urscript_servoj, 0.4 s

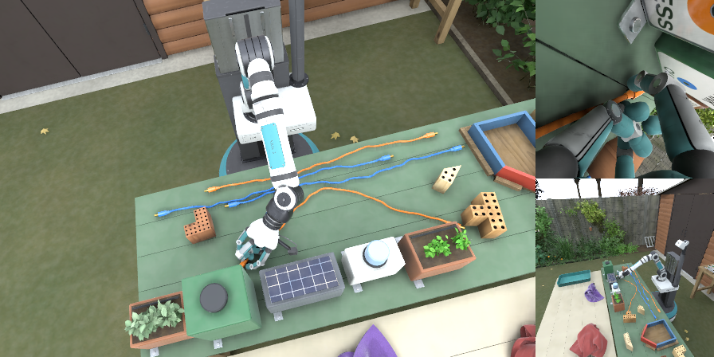R joints -3 21 101 -63 47 136, 693 -128 10, 42 -63 -65, -19 -76 62, 34, tips 0 30 95, 18 -6 148, 16 22 108, -11 15 148, 16 4 113. Torso joints 428. Base. Camera 986 -10 1028, -48 -1 -88, 16 98 -10
servoj([-0.0554, 0.3710, 1.7690, -1.0931, 0.8256, 2.3734])
rq_move(199)
set_thumb([0.000, 0.030, 0.095])
set_index([0.018, -0.006, 0.148])
set_middle([0.016, 0.022, 0.108])
set_ring([-0.011, 0.015, 0.148])
set_little([0.016, 0.004, 0.113])
set_torso([0.428])
set_base([0.000, 0.000, 0.0000])

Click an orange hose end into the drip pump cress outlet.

rq_move(233)
set_thumb([0.000, 0.028, 0.100])
set_index([-0.001, 0.000, 0.142])
set_middle([0.016, 0.022, 0.109])
set_ring([0.001, -0.002, 0.140])
set_little([0.019, 0.006, 0.107])
